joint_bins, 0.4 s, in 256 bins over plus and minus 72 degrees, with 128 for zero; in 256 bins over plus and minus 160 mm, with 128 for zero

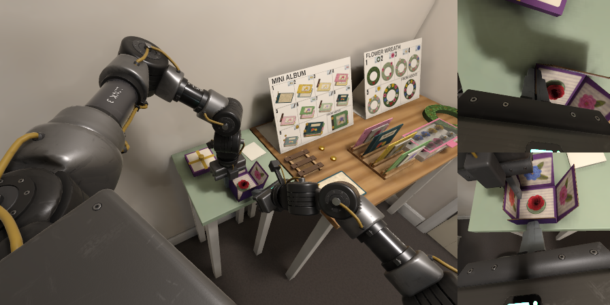R joints 53 -5 -72 78 -49 -31 -117, 478 224 50, 17 67 -72, 97 -25 -1, 0. L joints 92 43 -125 104 -57 -6 35, 472 336 14, 0 0 -100, 91 -41 0, 1. Torso joints 728. Base. Head 38 46. Camera 113 50 645, 55 43 -72, 62 -79 0

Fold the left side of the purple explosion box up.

128 121 125 110 141 138 116 0 128 128 128 128 128 128 128 0 128 128 128 128 128 128
